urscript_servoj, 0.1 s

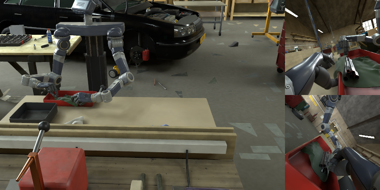R joints 61 23 -38 86 89 -106 -96, 416 -199 882, 25 55 -80, -9 83 55, 0, tips 15 41 125, 22 53 126, 6 49 126, -10 43 56, -22 42 51. L joints 24 43 -55 55 114 -76 -72, 492 -23 870, -28 -66 -70, -23 75 -62, 47, tips 15 -16 125, 24 -78 126, 6 -78 126, -10 -41 66, -21 -39 59. Torso joints 559. Base. Camera 2220 527 1744, -90 -5 -43, -5 100 -1
servoj([1.0671, 0.3980, -0.6606, 1.5084, 1.5596, -1.8558, -1.6701]) # right
rq_move(255) # right
set_thumb([0.015, 0.041, 0.125]) # right
set_index([0.022, 0.053, 0.126]) # right
set_middle([0.006, 0.049, 0.126]) # right
set_ring([-0.010, 0.043, 0.056]) # right
set_little([-0.022, 0.042, 0.051]) # right
servoj([0.4133, 0.7563, -0.9556, 0.9553, 1.9978, -1.3235, -1.2494]) # left
rq_move(131) # left
set_thumb([0.015, -0.016, 0.125]) # left
set_index([0.024, -0.078, 0.126]) # left
set_middle([0.006, -0.078, 0.126]) # left
set_ring([-0.010, -0.041, 0.066]) # left
set_little([-0.021, -0.039, 0.059]) # left
set_torso([0.559])
set_base([0.000, 0.000, 0.0000])

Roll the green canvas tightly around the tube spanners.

set_thumb([0.019, 0.069, 0.113]) # right
set_index([0.020, 0.039, 0.120]) # right
set_middle([0.005, 0.035, 0.118]) # right
set_little([-0.021, 0.041, 0.052]) # right
servoj([0.3916, 0.7522, -0.9510, 0.9429, 1.9972, -1.3094, -1.2594]) # left
rq_move(132) # left
set_thumb([0.015, -0.017, 0.125]) # left
set_middle([0.006, -0.078, 0.125]) # left
set_little([-0.022, -0.040, 0.059]) # left
set_base([0.000, 0.000, 0.0001])
